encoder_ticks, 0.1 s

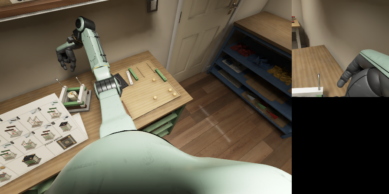R joints -4 60 58 46 -102 -24, 744 228 206, -36 29 -89, 59 81 2, 12, tips 19 34 149, 20 78 150, 8 53 89, -13 48 79. Torso joints 582. Base. Camera 97 -23 700, 52 -18 -83, -33 -95 0
1998,2726,2708,2574,884,1779,12,19,34,149,20,78,150,8,53,89,-13,48,79,582,0,0,2048

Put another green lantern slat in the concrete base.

2028,2686,2775,2553,910,1853,11,19,34,149,20,78,150,8,53,90,-14,49,79,583,0,0,2048
